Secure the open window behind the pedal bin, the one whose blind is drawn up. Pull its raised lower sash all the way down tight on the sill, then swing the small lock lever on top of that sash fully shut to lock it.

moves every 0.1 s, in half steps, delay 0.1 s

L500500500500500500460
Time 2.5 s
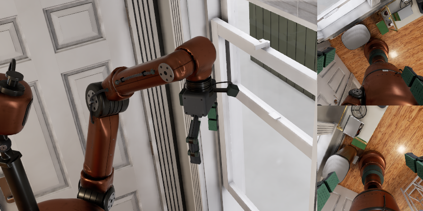C531 R501731391500600500459500409138e419682364 L508674487500600500459500409138e442651528

L504496508499498496460
L511488518499494491460e504502528
L523476541500488481460e513508559
L537464562499482470460e523516587
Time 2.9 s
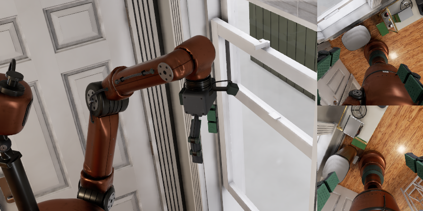C531 R501731391500600500459500409138e419682364 L509673489503600500461501408115e443651531

L548454582499478462460e528524605
L557448593497476457460e527528607
L559444598498474453460e524532604
L559442598499472451460e523534595
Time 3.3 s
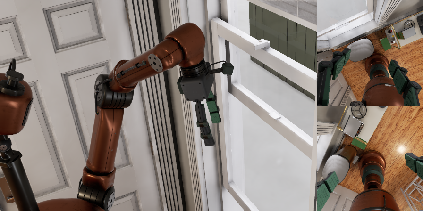C531 R501731391500600500459500409138e419682364 L517666502523597501473507404079e446655546

L559442598499472451460e521534588
L559442598499470451460e519536579
L559442598499470451460e516536574
L561444599499470451460e516538568
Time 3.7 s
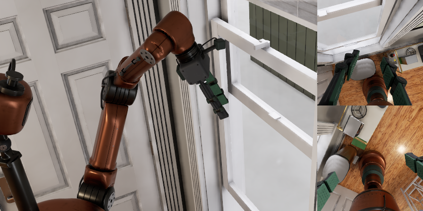C531 R501731391500600500459500409138e419682364 L525657516546589505490511401042e449660558

L559444598499472451460e521542565
L560446596499472451467e529546561
L559446598499472451500e534550559
L559446598499472451500e533548554
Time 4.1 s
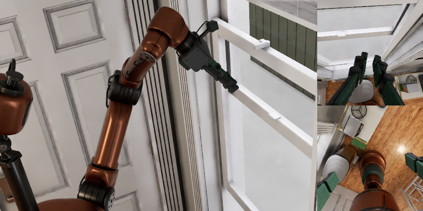C531 R501731391500600500459500409138e419682364 L534649530565575513507511401006e453666568

L561448599499470451500e534550551
L560448596499470449500e538552546
L559450594500470452500e535552541
L556452589500472454500e537550535
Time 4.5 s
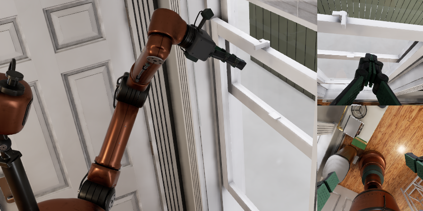C531 R501731391500600500459500409138e419682364 L543642545578558523524506403000e458674575

L549458578500476460500e531542529
L538468560499482468500
L525478541501488477500
hold
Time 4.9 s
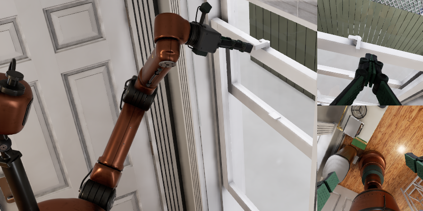C531 R501731391500600500459500409138e419682364 L549636555585543531535501406000e462679578

hold
hold
hold
hold
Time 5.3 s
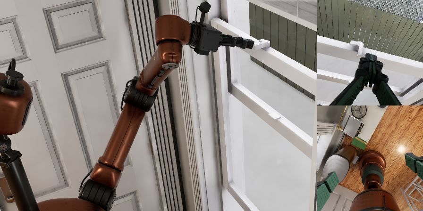C531 R501731391500600500459500409138e419682364 L550635557585540533536500407000e462680579

L518500503
L537500508
L565500512
L588502515
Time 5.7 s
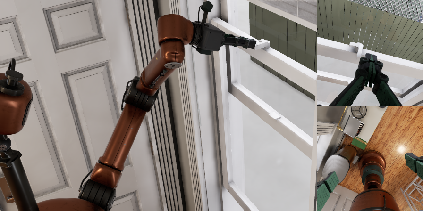C531 R501731391500600500459500409138e419682364 L554635557585541533536500407000e463680578

L598516516
L595532517
L570552511e515524511
L541572509
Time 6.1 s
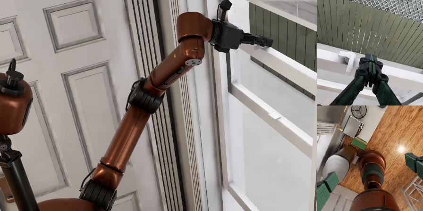C531 R501731391500600500459500409138e419682364 L568639560585541533536500407000e468680575

R497498501 L517594505
L504614501
L501642503
L501664503
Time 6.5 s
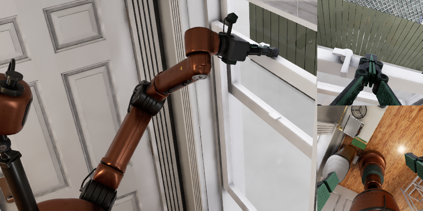C531 R500731391500600500459500409138e419682364 L570652560586538533536500407000e467689584

L503670503
L503674503e482574565
L503676503
L503678503
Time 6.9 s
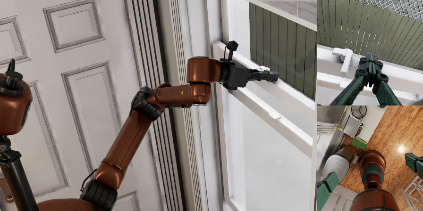C531 R500731391500600500459500409138e419682364 L570674560587537533536500407000e465700594

L503678503
L503678503
L503676503
L503670503
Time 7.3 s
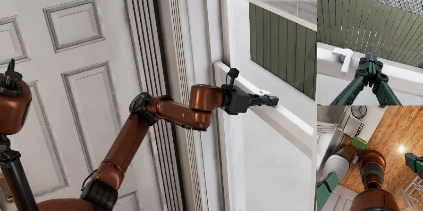C531 R500731391500600500459500409138e419682364 L570696560587537533536500407000e462710601

L503652503
L503628503
L503598503
L503572503
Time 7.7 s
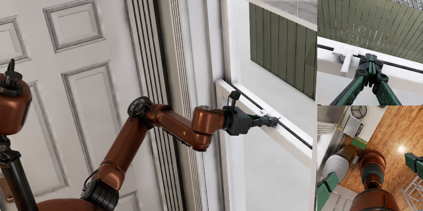C531 R500731391500600500459500409138e419682364 L570714560586538533536500407000e459716605

L503554503
L503544503
L503540503
L503538503
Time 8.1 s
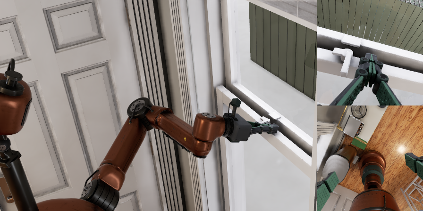C531 R500731391500600500459500409138e419682364 L570719560587538533536500407000e458717605

L503538503
hold
hold
hold
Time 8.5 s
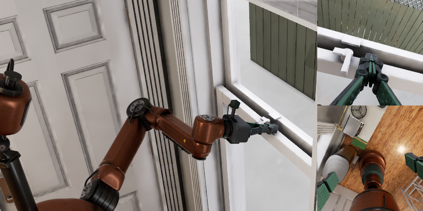C531 R500731391500600500459500409138e419682364 L570719560587536533536499407000e458717606

L501520503
L497504501
L483494501
L466486500
L450484512
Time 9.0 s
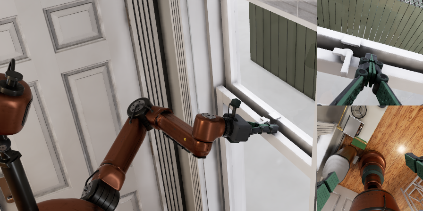C531 R501731391500600500459500409138e419682364 L569719560586539533536500407000e458717605

L442484526e472532523
L451488541
L464498549
L477502554
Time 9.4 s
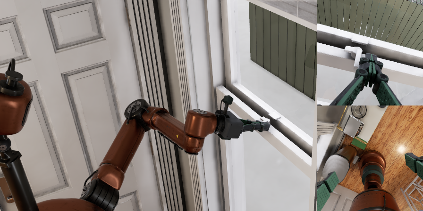C531 R500731391500600500459500409138e419682364 L561716563586540533535500407000e453722609

L480504557
L483502560
L487502561
L493502555
